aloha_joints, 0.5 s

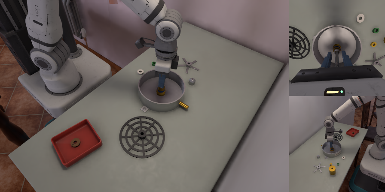R joints -28 12 115 0 53 0, 449 208 79, 0 0 -100, -48 88 -1, 34. Torso joints 363. Camera 719 -205 604, -40 47 -79, 75 66 1
[-0.493, 0.218, 2.001, -0.007, 0.921, -0.004, 0.31, 0.363]

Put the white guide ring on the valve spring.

[-0.506, 0.120, 1.901, -0.007, 1.118, 0.007, 0.37, 0.363]
